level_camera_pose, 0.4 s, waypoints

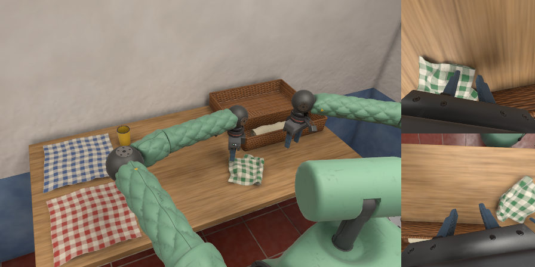R 419 895 1067, 0 100 0, -78 0 -63, 50. L 172 971 1062, 0 100 0, 7 0 100, 38. Base. Camera 1019, 2 63 78, 100 -4 0
R605724517500600500422500437050 L543743515500600500507500600038 B500500500

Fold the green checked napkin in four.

L543751516500600500507500600037
